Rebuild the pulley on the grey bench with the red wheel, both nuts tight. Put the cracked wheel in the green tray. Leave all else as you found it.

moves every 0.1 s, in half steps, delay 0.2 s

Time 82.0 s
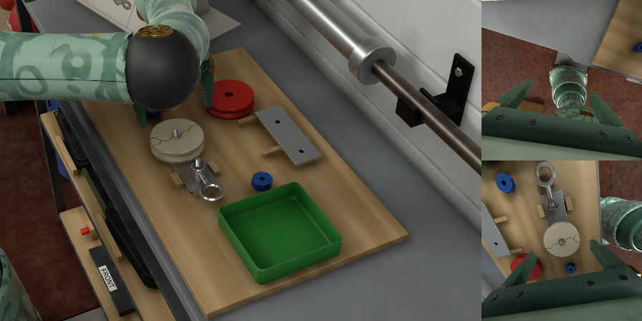C542 R472707502500600499410500457104e475631432 L402680562500600500549500413110e365621625

R498518500
R500538500
R500554500
R500558498502498500500
R500550498
R498536498
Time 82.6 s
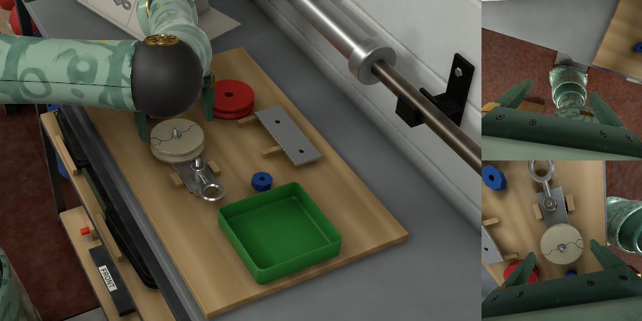C542 R472716502500600499410500456104e476635433 L402680562500600500549500413110e365621625

R498522500
R498510500
hold
hold
R498498498500500500460
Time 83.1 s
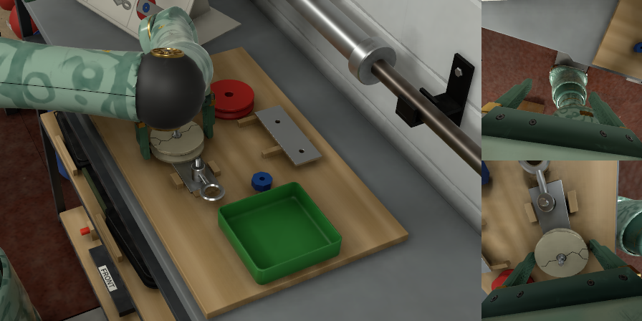C542 R472724502500600500410500456104e476640434 L402680562500600500549500413110e365621625

R500498498500500500460
R500498498500500500460
R498498500500500500490
R498494500500500500490
R498472498500500500490
R498448498
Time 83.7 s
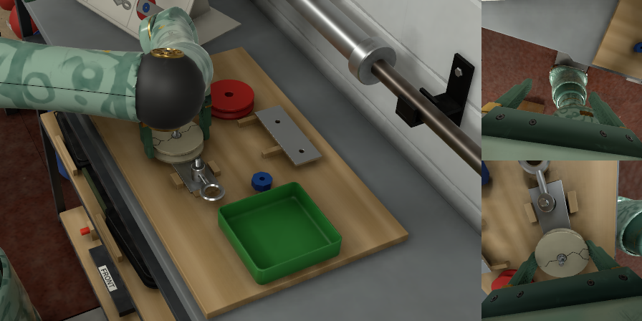C542 R472724502500600500410500456090e476640434 L402680562500600500549500413110e365621625

R497432496
R503430492500504500500
R520446471500512500500
R541468446500522500500
R557484428500530500500
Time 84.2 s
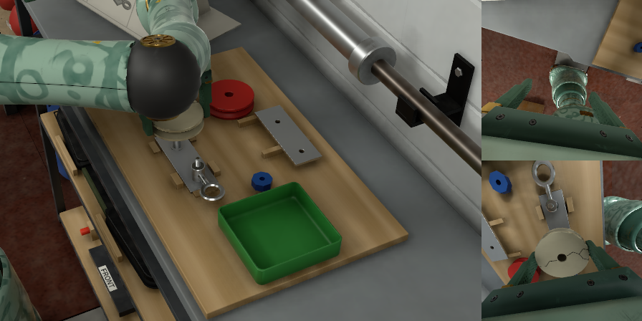C542 R473709501500600500409500458090e475634431 L402680562500600500549500413110e365621625

R563492419500534500500
R565496416500536500500
R567498414500536498500
R567498412498536498500
R567498414498534500500
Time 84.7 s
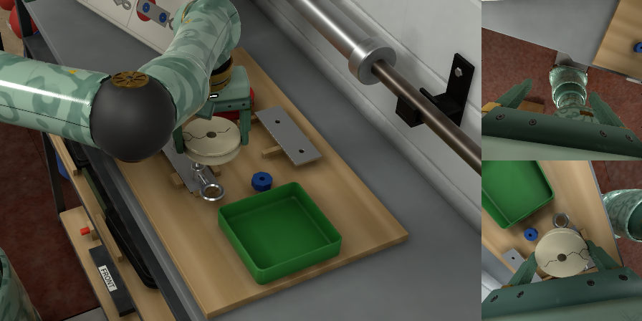C542 R490707478500600501401500490090e467635411 L402680562500600500549500413110e365621625

R567498414500534500500
R565498414500536498500
R563500417500534498500e487500482
R556508426500530500500
R540520450500522500500
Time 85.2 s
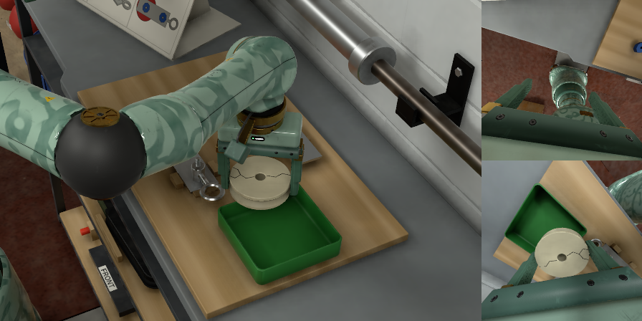C542 R508707456500600500402500522090e461636401 L402680562500600500549500413110e365621625

R519530475498510498500
R505520493
R500506500500500498500
R498498500
hold
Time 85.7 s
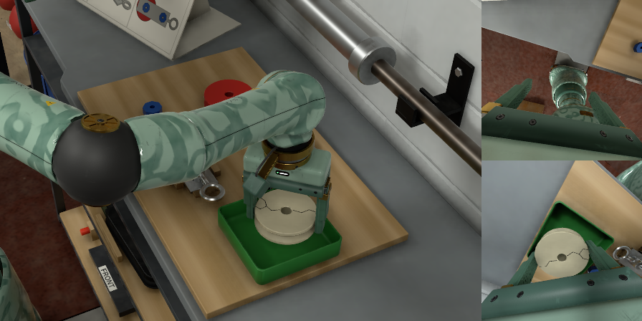C542 R514713449500600500405500531090e461638401 L402680562500600500549500413110e365621625

hold
R491502511500502500500
R485510520
R488528516500502500500
R495542505
R498542500
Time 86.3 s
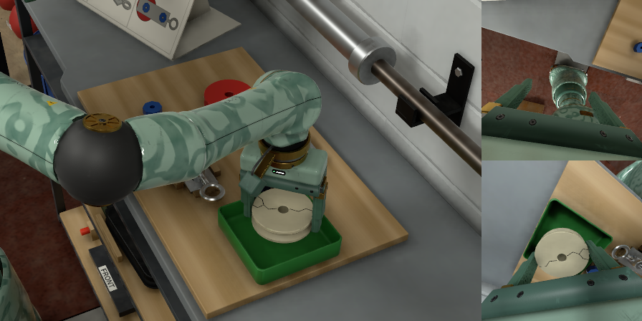C542 R512715451500600500405501533090e462639402 L402680562500600500549500413110e365621625

R498530500
R498516500
R498506498
hold
R498498500
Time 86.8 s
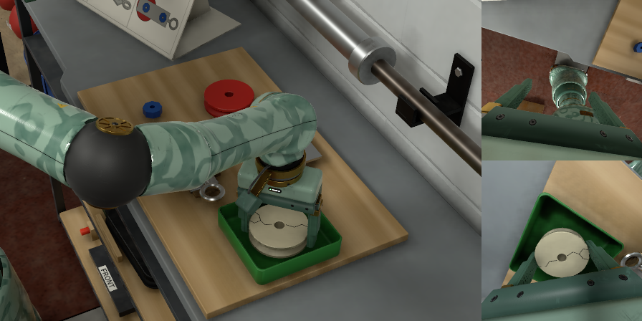C542 R512724452500600500406500533090e463641404 L402680562500600500549500413110e365621625

R498498500
hold
R498498498500500500512
hold
hold
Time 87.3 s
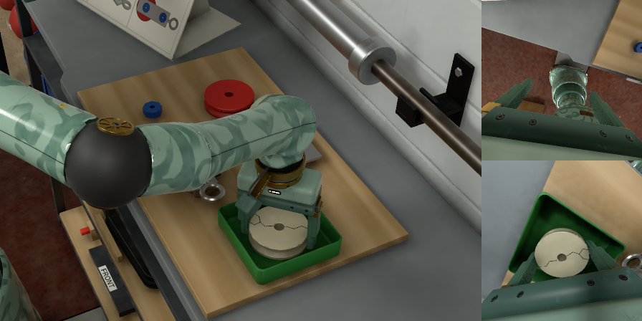C542 R512724452500600500406500533091e463642404 L402680562500600500549500413110e365621625

hold
R498492500
R498468500
R498440502502498500503
R494426513500492500500
R489426534500486500500
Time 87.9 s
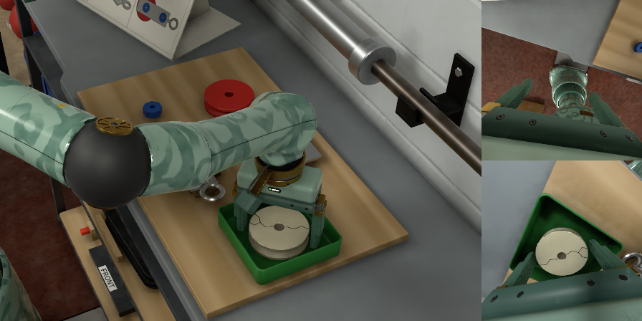C542 R512720452500600500406500533103e462640402 L402680562500600500549500413110e365621625

R481452569498474500500
R475480596498462500500e537476560
R473496611498454500500e540484571
R471498613500454500500e539492577
R471500611500456500500e533492578
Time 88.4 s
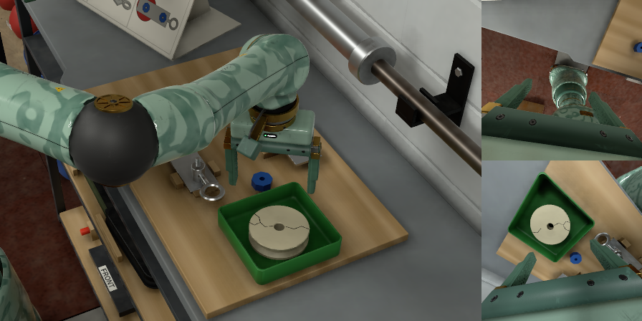C542 R509708465500600500401500514105e466635408 L402680562500600500549500413110e365621625

R471498611500456500500
R471496611500454500500
R473498609502454500500
R473500609502456498500
R473498611500456498500
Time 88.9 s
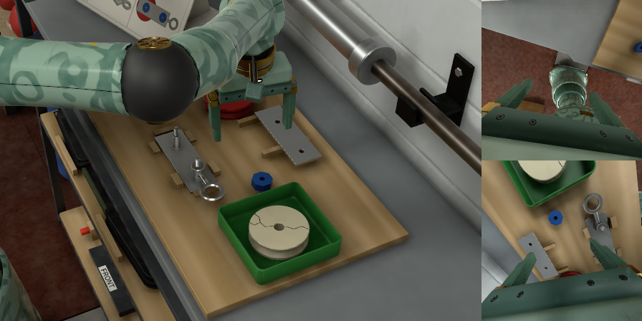C542 R502708496500600499404500471105e475633431 L402680562500600500549500413110e365621624

R473498609500456498500
R474498605500458500500
R480498586502466500500
R484498559502476498500
R492498527502488498500
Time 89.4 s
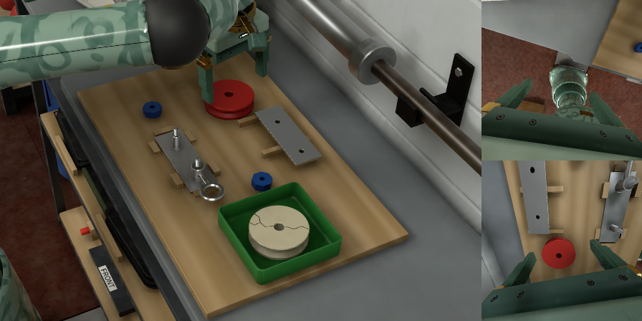C542 R495708525500600499424499435105e476633458 L402680562500600500549500413110e365621624

R497496508
hold
R500498498500500500500
hold
hold
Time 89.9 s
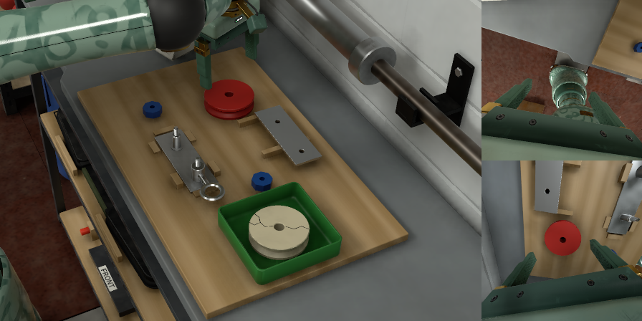C542 R493708534500600500432500427105e475634465 L402680562500600500549500413110e365621624

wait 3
R500496498
hold
R500498498
hold
hold
R498516498
R497538496
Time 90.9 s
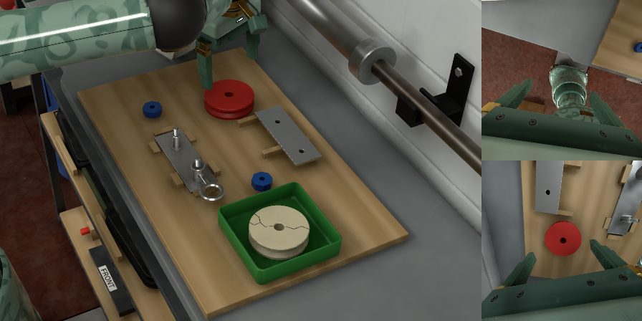C542 R494708533500600500432500427105e475634465 L402680562500600500549500413110e365621625

R499554494
R499560494
R498552498
R498538500
R500520498
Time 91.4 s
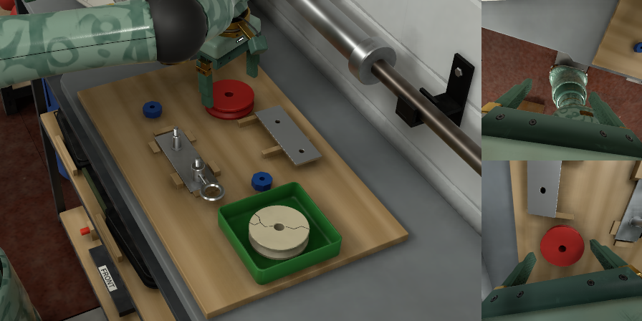C542 R493721533500600500432500427105e476642466 L402680562500600500549500413110e365621625

R498508498500500500460
R498500498500500500460
R498498498502500500460
R498498498502500500490
R498494498500500500490
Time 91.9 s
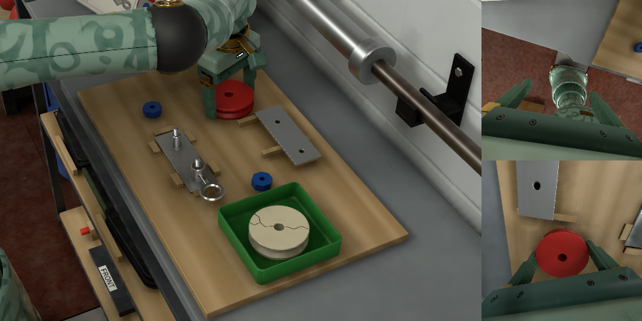C542 R493725533500600500432500427090e475644467 L402680562500600500549500413110e365621625

R498472498500500500490
R498444498500498500500
R494428487500488500500
R488428471500472498500
R482452444498446498500
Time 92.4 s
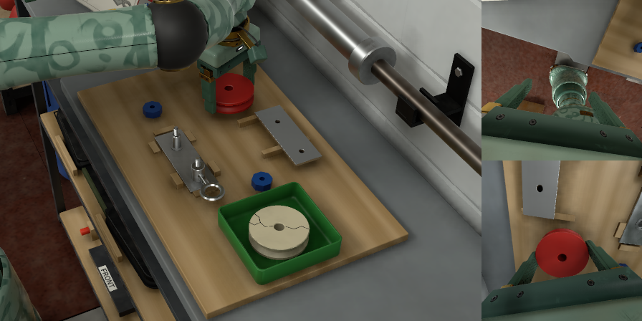C542 R493720532500600500432500427090e476640465 L402680562500600500549500413110e365621625

R475480419498424498500
R471498407498412498500
R471502407496412499500
R475502425496428499500
R481502448498450500500
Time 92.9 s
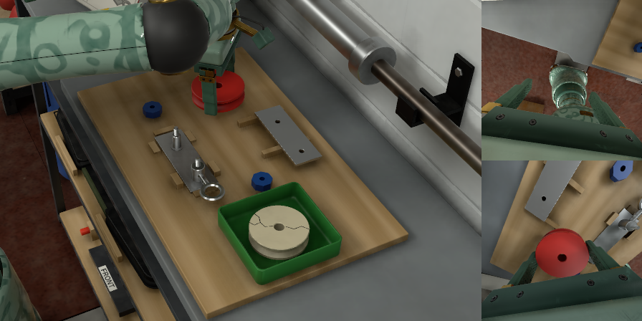C542 R489710517501600501480501402090e477631447 L402680562500600500549500413110e365621625

R490500473498472500500
hold
hold
hold
R498496498
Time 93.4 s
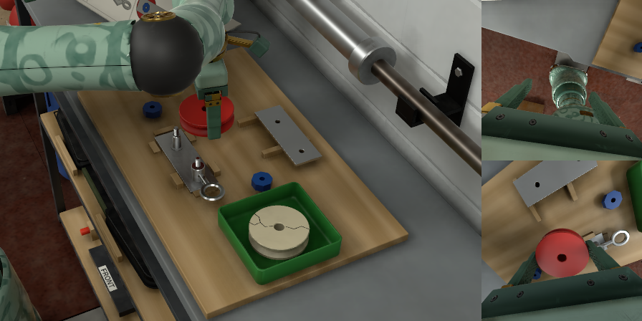C542 R485711505500600500520500402090e476630437 L402680562500600500549500413110e365621625

hold
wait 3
R479498495
R459498494
R448498491
R448498491
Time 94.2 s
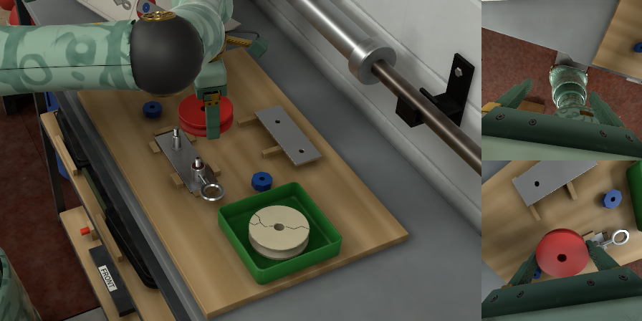C542 R482711504500600500520500402090e475629436 L402680562500600500549500413110e365621625

R458506492500500502500
R473516496
R488524498
R494524499
R498514500
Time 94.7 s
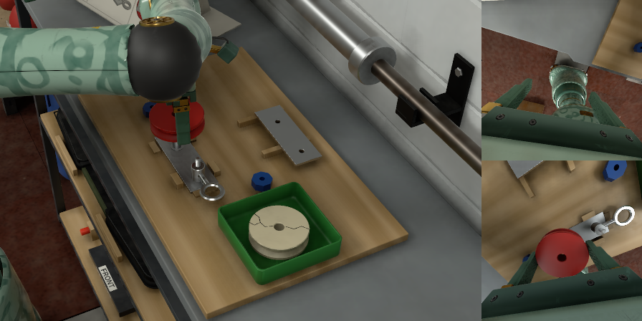C542 R473713503500600500520500402090e475630435 L402680562500600500549500413110e365621625

R500506500
R498506498
R498506498
R498502498
hold
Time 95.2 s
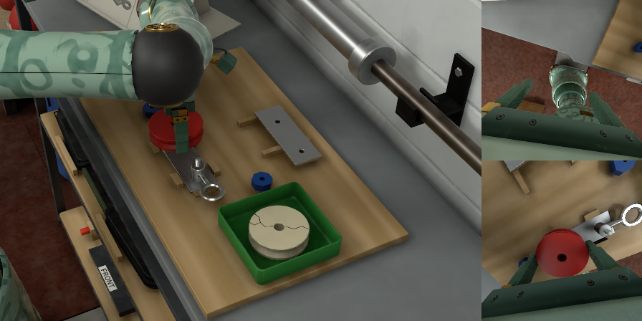C542 R472718503500600500520500402090e476633436 L402680562500600500549500413110e365621625

hold
R498508500
R500518500
R500520500
R498516498
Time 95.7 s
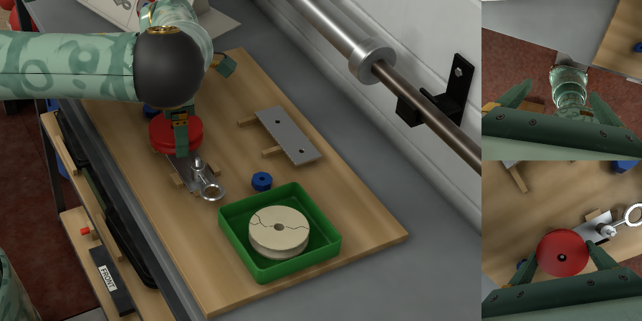C542 R472719503500600500520500402090e476634436 L402680562500600500549500413110e365621625

R498510498
R498504500
R500500500
hold
hold
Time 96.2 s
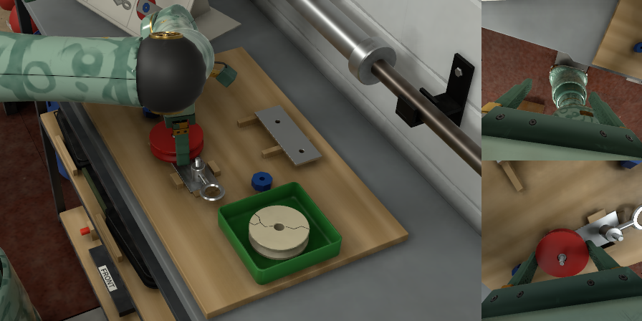C542 R472723503500600500520500402090e476636437 L402680562500600500549500413110e365621625

R498498500500500500510
hold
hold
R498498498
R498482498
R498454498
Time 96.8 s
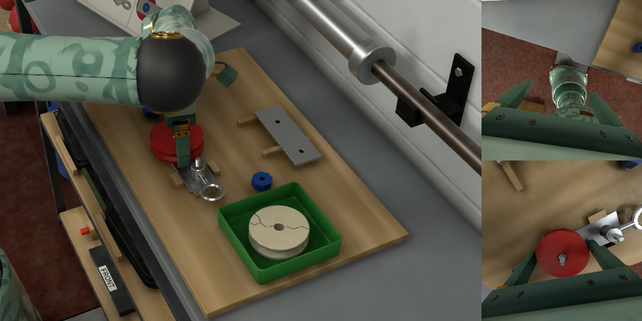C542 R472723503500600500520500402100e476636437 L402680562500600500549500413110e365621625

R508432499500508500500
R524428499500520500500
R552446499500542500500
R585476500500570502500
R607496503502588502466e504508518
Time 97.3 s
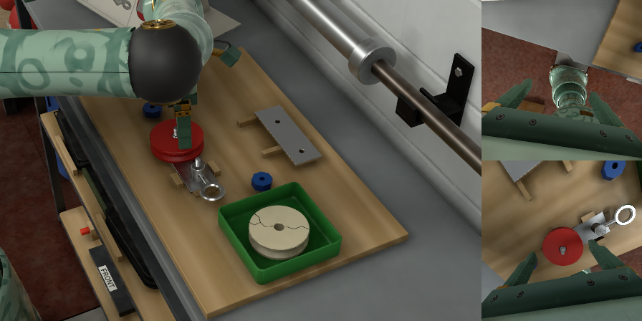C542 R475711503500600500513500401100e475630434 L401680562500600500549500413110e365621625

R614504504502592502500
R613504502502592500500
R613502500500590500500
R601502500500580500500
R577502501502562498500
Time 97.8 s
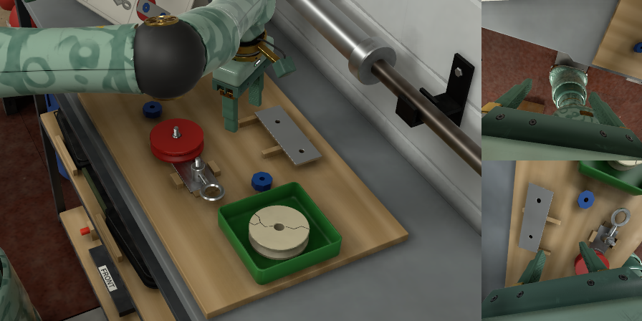C542 R505709504499600500434499425066e477633441 L402680562500600500549500413110e365621625

R547502502502540498500
R518500500
hold
R498498500500500498500
hold
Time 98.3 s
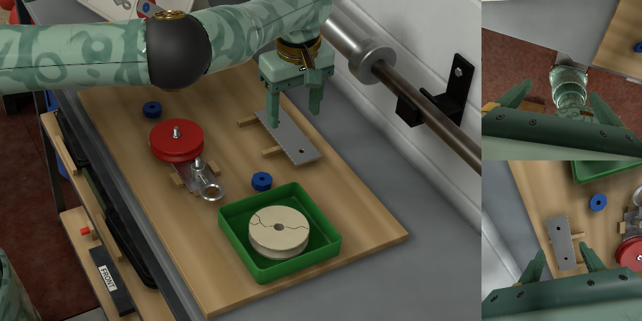C542 R520710504499600500410499457066e477636448 L402680562500600500549500413110e365621624

hold
hold
hold
R500524500
R500550500
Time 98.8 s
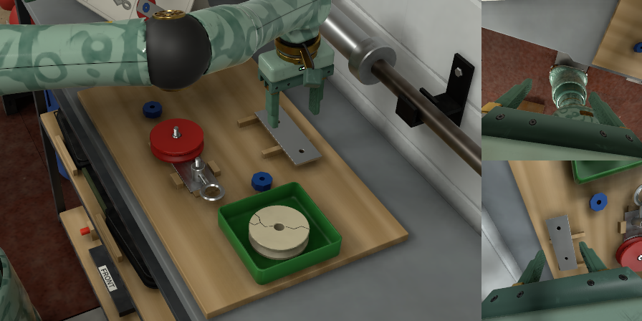C542 R520710505500600500410500457066e477636448 L402680562500600500549500413110e365621625

R498558500
R498548500
R498528498
R498512498
hold
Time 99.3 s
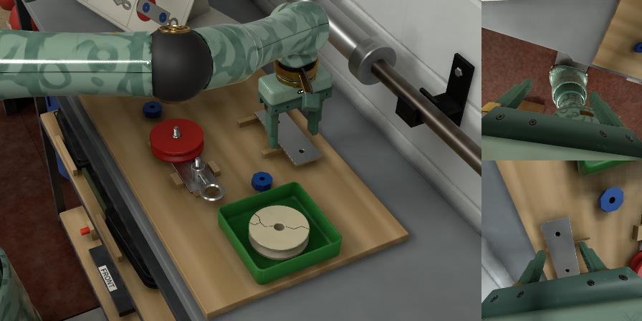C542 R520722505500600500410500457066e477642450 L402680562500600500549500413110e365621625

hold
R498500500500502500460
R498500500500502498460
R500500500502500498460
R500500498502500500490
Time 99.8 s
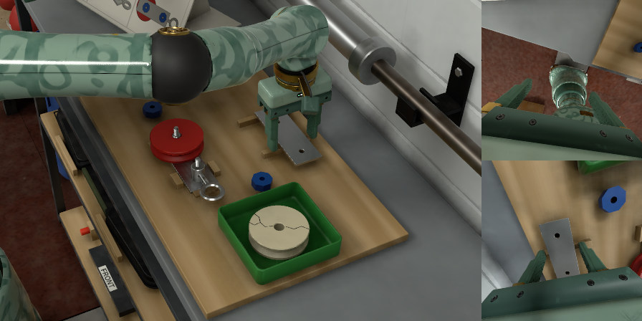C542 R519723505500600500409500458050e477643450 L402680562500600500549500413110e365621625

R500496498500500500490
R500476498500500498490
R496450499
R475438493
R452446487
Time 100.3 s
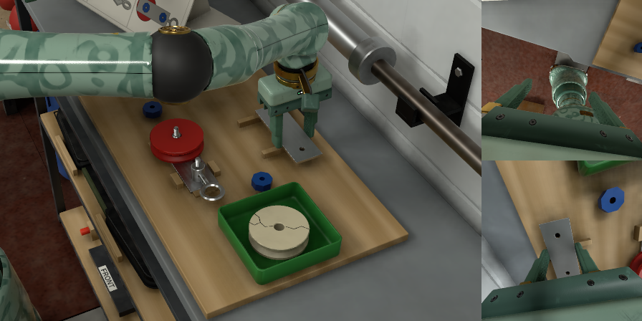C542 R520720505501600500409500458050e477642449 L402680562500600500549500413110e365621625

R425468480500498502500
R404488475
R395498470500498502500
R399500472
R418500477
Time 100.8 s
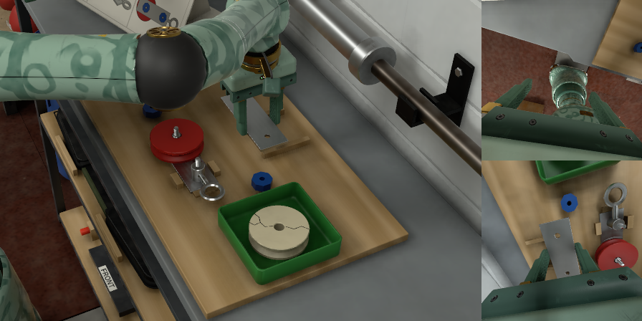C542 R502712500501600500410501457050e476635436 L402680562500600500549500413110e365621625

R441500484500498502500
R468498490
hold
hold
R498496500
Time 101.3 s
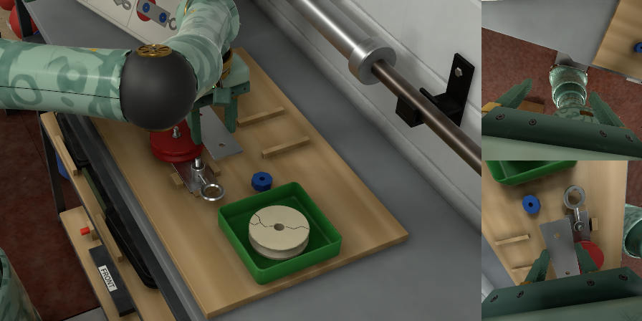C542 R487712495500600500410500456050e474634427 L402680562500600500549500413110e365621625

hold
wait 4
R476498489
R457498480
R453500478
R461504481
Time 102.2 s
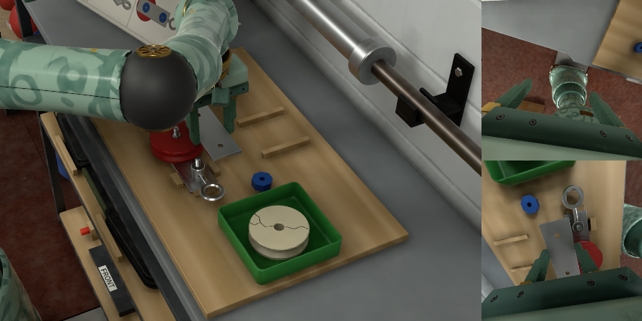C542 R484712494500600500410500456050e473634424 L402680562500600500549500413110e365621625

R476506489500500502500
R491504495
R498504498
R498504500
R498502500
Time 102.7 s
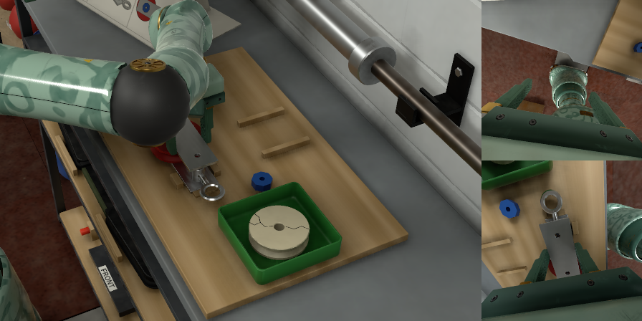C542 R477714491500600500410500456050e472635422 L402680562500600500549500413110e365621625

hold
hold
hold
R498506498
R498514500
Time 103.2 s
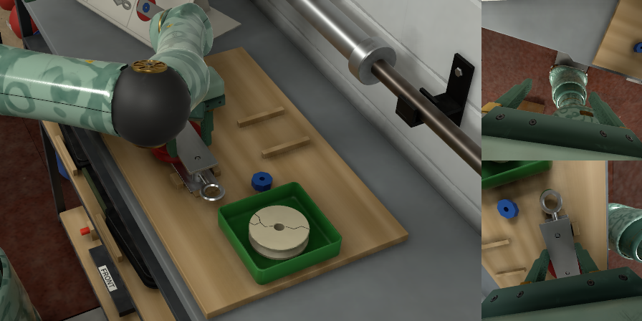C542 R477715491500600500410500456050e472636422 L402680562500600500549500413110e365621625

R498512500
R498504500
hold
hold
R498500498502500500516
Re500494500
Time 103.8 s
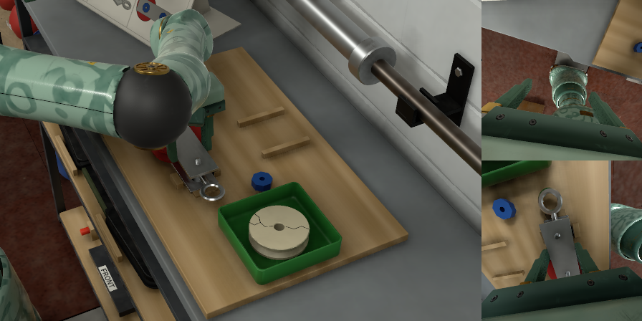C542 R477718491500600499410500456050e473637423 L402680562500600500549500413110e365621625

hold
hold
R498486500
R498462498
R495446505500494500500
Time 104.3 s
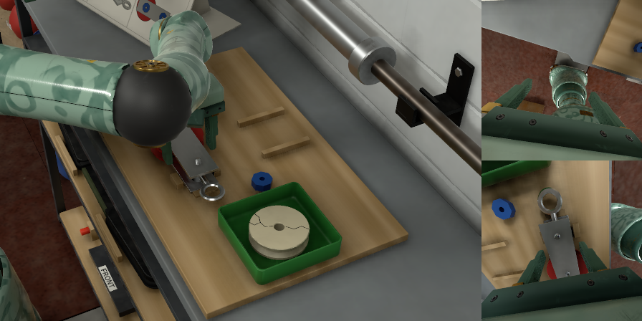C542 R477718491500600500410500456066e473636422 L402680562500600500549500413110e365621625

R488442516500484500500
R477456538498464500500
R464484563498442498500
R457504581498428498482
R453512585498422498500
